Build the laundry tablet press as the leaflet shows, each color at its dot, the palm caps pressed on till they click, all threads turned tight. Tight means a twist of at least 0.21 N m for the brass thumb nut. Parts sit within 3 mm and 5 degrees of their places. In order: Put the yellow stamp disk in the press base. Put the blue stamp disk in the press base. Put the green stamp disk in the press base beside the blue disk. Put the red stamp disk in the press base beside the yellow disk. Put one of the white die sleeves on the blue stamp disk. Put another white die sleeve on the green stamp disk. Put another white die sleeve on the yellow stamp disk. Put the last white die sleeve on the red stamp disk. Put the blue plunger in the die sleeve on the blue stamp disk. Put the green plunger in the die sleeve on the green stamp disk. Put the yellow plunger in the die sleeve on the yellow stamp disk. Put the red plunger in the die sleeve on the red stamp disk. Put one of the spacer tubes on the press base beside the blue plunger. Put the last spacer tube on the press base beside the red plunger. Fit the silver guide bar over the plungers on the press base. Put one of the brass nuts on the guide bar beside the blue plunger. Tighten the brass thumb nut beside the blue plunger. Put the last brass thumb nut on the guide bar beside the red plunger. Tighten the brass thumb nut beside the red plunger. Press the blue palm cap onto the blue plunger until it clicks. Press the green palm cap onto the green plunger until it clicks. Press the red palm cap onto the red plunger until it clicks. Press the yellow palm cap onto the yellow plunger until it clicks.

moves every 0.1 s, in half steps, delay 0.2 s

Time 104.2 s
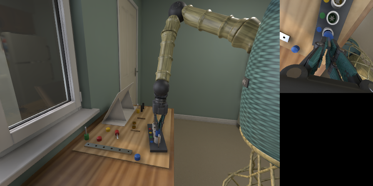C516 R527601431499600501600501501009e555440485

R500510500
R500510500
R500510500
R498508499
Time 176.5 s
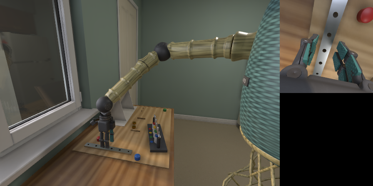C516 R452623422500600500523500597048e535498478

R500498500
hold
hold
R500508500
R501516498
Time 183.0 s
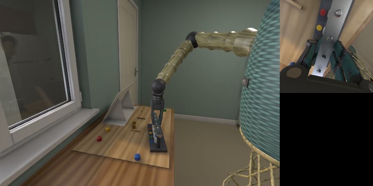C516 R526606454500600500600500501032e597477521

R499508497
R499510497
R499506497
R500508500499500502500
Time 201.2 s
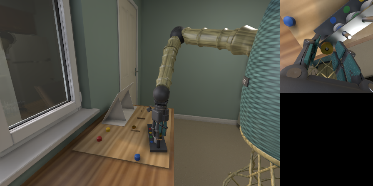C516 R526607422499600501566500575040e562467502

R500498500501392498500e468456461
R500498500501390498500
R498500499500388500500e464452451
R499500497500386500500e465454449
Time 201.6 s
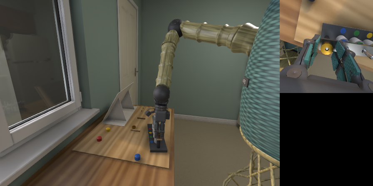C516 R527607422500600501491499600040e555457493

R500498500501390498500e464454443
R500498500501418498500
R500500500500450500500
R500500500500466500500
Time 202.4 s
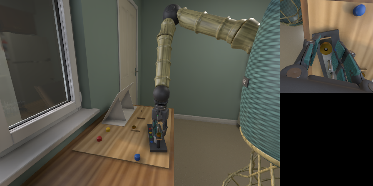C516 R527607422499600501408499539040e545445478

R501500498500470500500e453450402
R498498499500466500500e443440371
R499496497501464498500e449452373
R500498500501466498460e462468393
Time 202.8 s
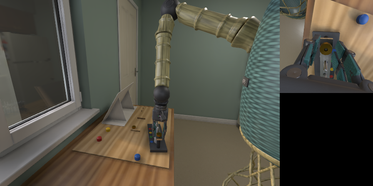C516 R527607422499600500401499517040e537436460

R501500503500498500500e476482432
R502500501500540500500e490494472
R500500500500578500500
R500500500500602500500
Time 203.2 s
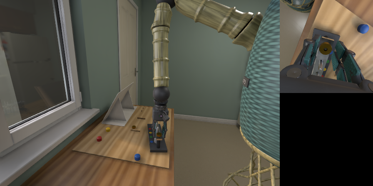C516 R527607422499600500400499508040e531432445

R502500501500612500500
R502500501500612500500
R501500498500612500500e549552609
R501500498499614502500
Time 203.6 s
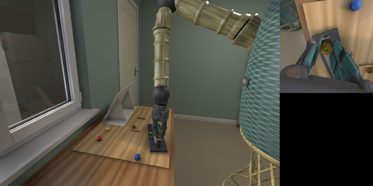C516 R526607422500600501432499574027e539438465

R502502497499614502500e547556591
R502502497499614502500e545556579
R502502497499614502500
R502502494497614501500e540554562
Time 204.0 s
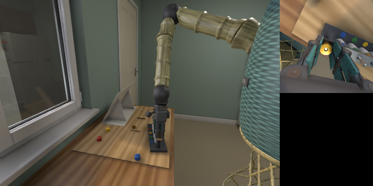C516 R526607422500600501510499599027e549449484

R502502494497612501500e539554556
R502502494497608501500e538554551
R502502494499608502500e536552547
R500502493499608502500
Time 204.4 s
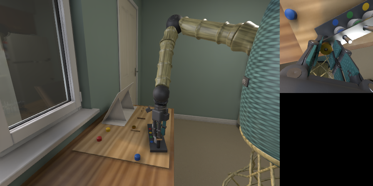C516 R527607422500600501581500558027e557460496

R499502494499608502500e531550536
R499502494497608501500
R497502493498608503500e532552532
R497502493499608502500
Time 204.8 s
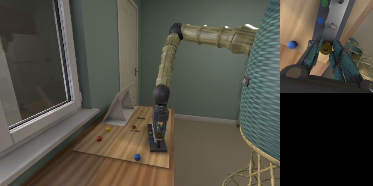C516 R527607422500600502598500482027e564469503

R496502495499608502500e527550524
R496502495499608502500
R495502497498606503500e530544523
R495502497499608502500e529544522
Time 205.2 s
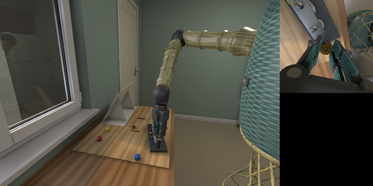C516 R527607422500600501555501416027e570479509

R495502497499608502500
R497502498501608503500e526542518
R497502498501608503500
R496502499499610502500e524542511
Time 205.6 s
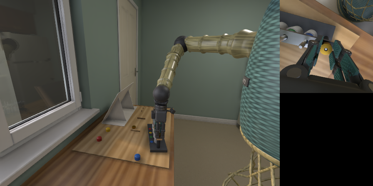C516 R527607422500600501477501403027e575487513

R496502499499610502500
R497502501501608503500e524538511
R497502501502606501500e523546509
R497502501500594500500e528552509
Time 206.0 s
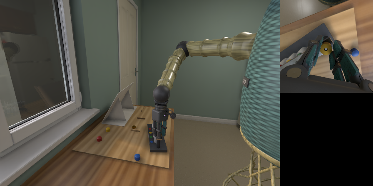C516 R527607422500600501414500449027e580495515

R500502500499576502500
R500502500501544503500
hold
R500502500500502500500
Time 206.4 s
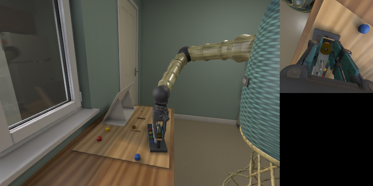C516 R527607422500600500401500510027e584503516

hold
hold
R500502500500470500513e497498498
R500502500500440500500
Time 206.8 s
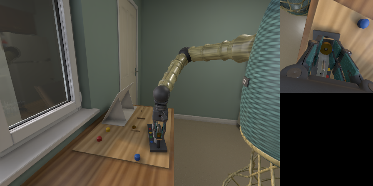C516 R527607422500600500401499514027e584503516

R500500500500414500500e485474494
R498498499500398500500
R499498497500394500500e480468491
R501500498501392498500
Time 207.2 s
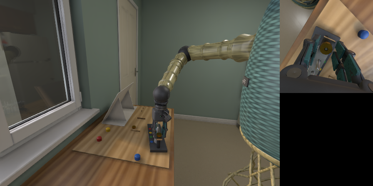C516 R527608422499600500410500457040e582498516

R500500500500390500500e476464489
R498500499500392500500e480464491
R501498498500392500500e481466489
R501498498500392500500
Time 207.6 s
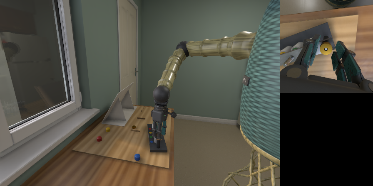C516 R527608422499600500469500405040e577490513

R500498500501390498500e474458485
R498498499501392498500
R499500497500392500500e475462483
R500500500500392500500
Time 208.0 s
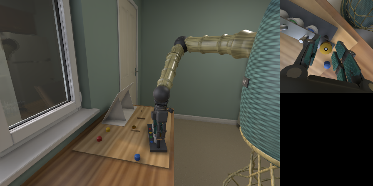C516 R527607422500600500548500412040e572482510

R500500500500392500500e475458480
R498498499500392500500e474460477
R501498498500392500500
R501498498500392500500e470456470
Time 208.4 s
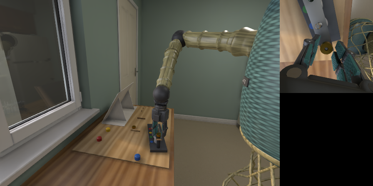C516 R527608422500600500597501474040e566473506

R498498499502390501500e468458466
R500500500502392501500e467458463
R500500500501392498500e467456463
R500498500501392498500
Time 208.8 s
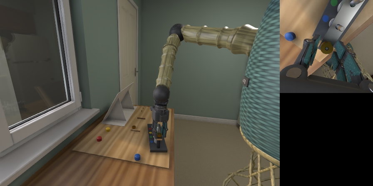C516 R527607422499600501590501543040e559463499

R501498498500392500500e467452456
R499500497500390500500e467454453
R498500499501388498500
R500498500501388498500e459448433
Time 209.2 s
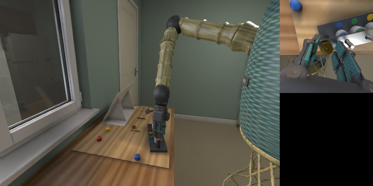C516 R527608422499600500531500595040e552454489

R498498499500386500500
R501500498500386500500e457452422
R500498500501386498500e453452409
R500498500501386498500
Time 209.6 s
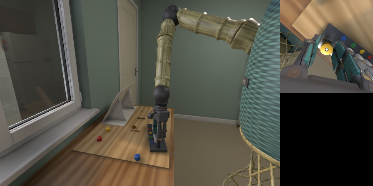C516 R527608422499600500440499580040e543443474

R498500499500390500500
R499500497500406500500e450460368
R501498498501432498460e456468370
R500498500501486498500e475482417
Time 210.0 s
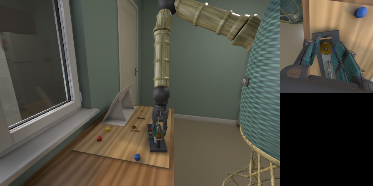C516 R526608422499600500402499521040e532433450

R502500501500542500500e492496473
R499500502499584502500
R499502502500606500500
R500502500500614500500
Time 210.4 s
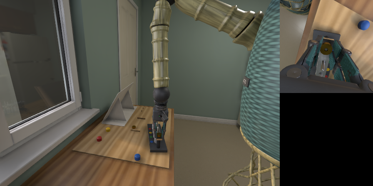C516 R527607422500600500403500524027e530431442

R500502500502614501500
R501502498499614502500e553550631
R501502498499616502500e557558629
R501502498499616502500
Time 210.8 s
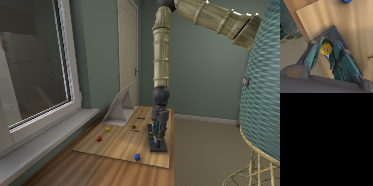C516 R526607422500600502452499588027e538438464

R502502497499614502500e549558595
R502502497499616502500
R502502497497614501500e545558572
R501502496497616501500e544558567
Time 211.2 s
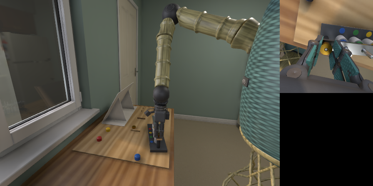C516 R526607422499600502534499594027e549449484

R501502496497614501500e545558562
R501502496499612502500
R501502496499610502500e535554544
R499502494499610502500
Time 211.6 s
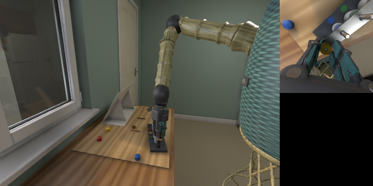C516 R527607422500600501593499536027e557460496

R499502494498610503500e536554539
R499502494498610503500e537558538
R499502494499610502500
R498502496499610502500e531550529
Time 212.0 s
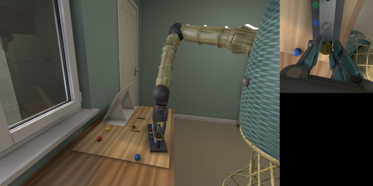C516 R527607422500600502590501457027e564470504

R496502495499608502500
R496502495499608502500e529548525
R495502497499610502500
R497502498498610503500e531544522
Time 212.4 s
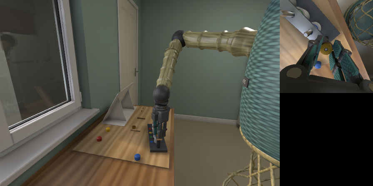C516 R527607422500600501531501405027e570479509

R497502498499608502500e533548523
R497502498499610502500
R497502498499610502500e524542514
R496502499499610502500
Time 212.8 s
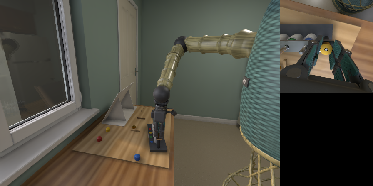C516 R527608422500600501454501411027e575488512

R497502501501610503500e527542514
R497502501501604503500e533552515
R497502501499590502500e534554514
R499502502499568502500
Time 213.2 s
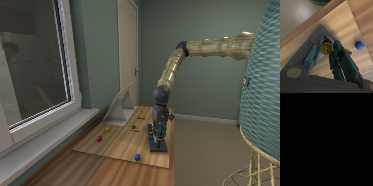C516 R527608422500600501404500473027e580497515

R500502500499536502500
hold
hold
R500502500500472500513
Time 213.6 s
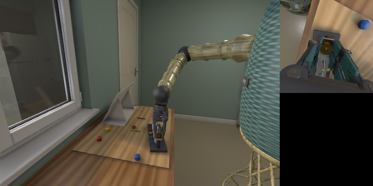C516 R527608422500600500401500513027e583501516

R500502500500442500500e491486496
R500500500502416501500
R498498499500400500500e483472493
R500500500500392500500
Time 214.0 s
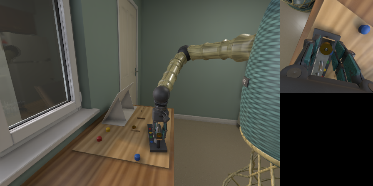C516 R527608422500600500401500484040e581498515

R500500500500392500500e480464491
R500498500500392500500
R501498498501392498500e476466486
R498498499501392498500
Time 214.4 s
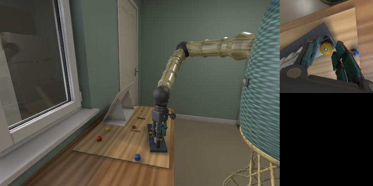C516 R527608422499600500442500418040e577490513

R500500500500392500500e475462483
R500498500500392500500e477460484
R501500498500392500500
R498500499500392500500e473460479
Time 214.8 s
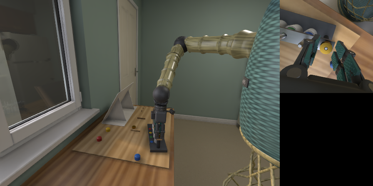C516 R527608422499600501529501404040e572482510

R498500499501392498500e473460479
R500498500501392498500
R501498498500392500500e472456473
R501498498500392500500
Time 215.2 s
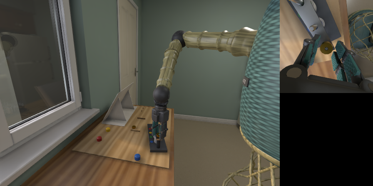C516 R527608422500600501584501446040e565473505

R500500500500392500500e468456466
R498498499500392500500e469460464
R500500500501392498500
R500498500501390498500e465454456
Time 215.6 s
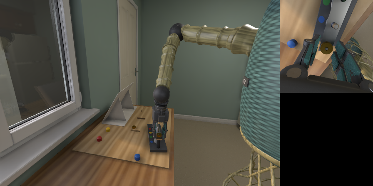C516 R527608422499600500597501524040e559463498

R501498498500388500500
R501500498500388500500e463452448
R500500500500388500500
R498498499500386500500e461450434
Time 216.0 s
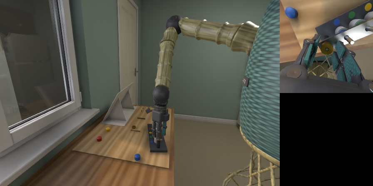C516 R527608422499600500548500588040e551453488

R498498499500386500500
R501500498501386498500e452450411
R500498500503388499500
R498498499500388500500
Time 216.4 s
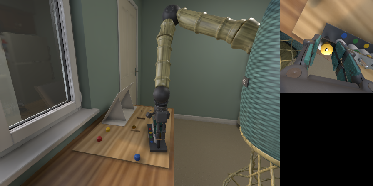C516 R527608422499600500466500594040e542442472

R501500498500386500500
R500500500500390500500
R500498500501408498500e462474386
R500498500501436498460e471480405
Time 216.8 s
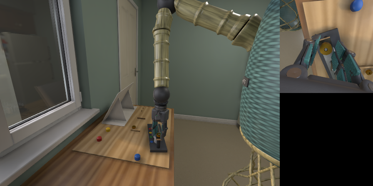C516 R527608422499600500407499537040e532433449

R501500498501492498500
R500500500500548500500e505504518
R499500502501588503500
R499500502501608503500
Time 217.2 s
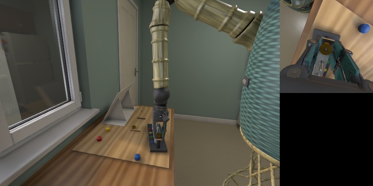C516 R527608421500600501401500510027e529431439

R499500502500614500500
R500500500500616500500
R500500500499616502500e555550628
R501500498499616502500
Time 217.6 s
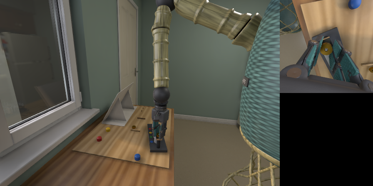C516 R526608422500600502445499583027e536437459

R501500498499614502500e552558604
R501502498499614502500
R502502497497612501500e548556582
R502502497497614501500
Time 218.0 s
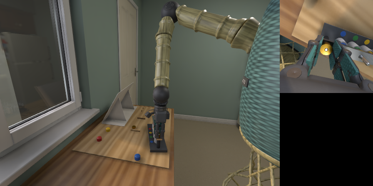C516 R526608422500600502517498599027e547448481

R502502497499614502500e544554567
R501502496499612502500
R501502496499612502500e540554552
R502502494499610502500
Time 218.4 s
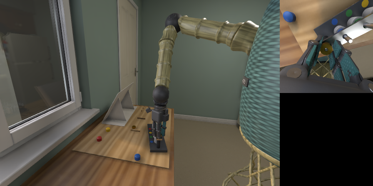C516 R527608422500600502590499544027e555459494

R501502496498610503500e538554543
R499502494498608503500
R499502494499608502500e534552535
R499502494499610502500
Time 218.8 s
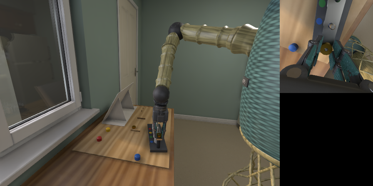C516 R527608422500600501594501465027e563469503

R499502494499610502500e531548529
R496502495499608502500
R496502495499608502500e527548521
R496502495499608502500
